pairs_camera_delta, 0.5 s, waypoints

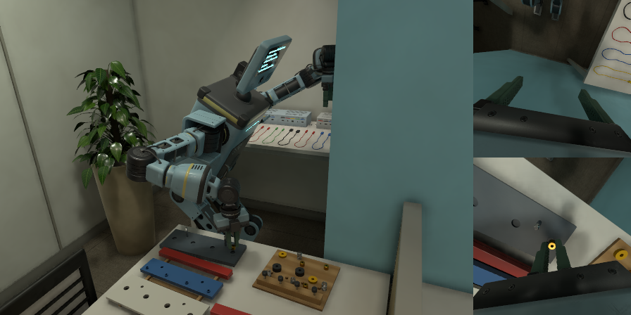R -13 299 1240, 5 92 38, 94 -17 28, 14. L 411 -254 1613, 5 92 38, 41 -37 84, 110. Base. Camera 1547, -5 -92 -38

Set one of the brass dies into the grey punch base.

R: position x=-2 y=+12 z=+1 grip=-8 | L: position x=+0 y=+0 z=+0 | base forward=+0 left=+0 turn_left=+0.0
